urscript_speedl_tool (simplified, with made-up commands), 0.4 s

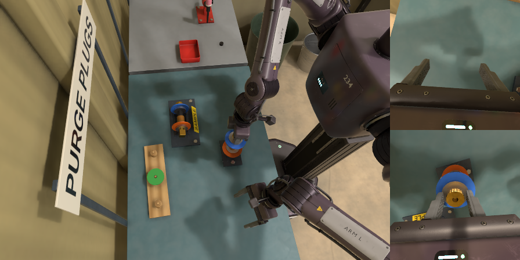R 167 846 408, 0 100 0, -8 0 -100, 42. L 178 905 150, -48 87 -13, -26 0 97, 95. Base. Camera 1819, 1 89 45, 100 -1 0

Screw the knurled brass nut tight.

right: speedl(in_tool([0.000, 0.001, 0.001, -0.02, 0.01, 0.00]), a=5)
right: rq_move(255)
left: speedl(in_tool([0.000, 0.000, 0.000, 0.00, 0.00, 0.00]), a=5)
left: rq_move(35)
set_base([0.000, 0.000, 0.000])
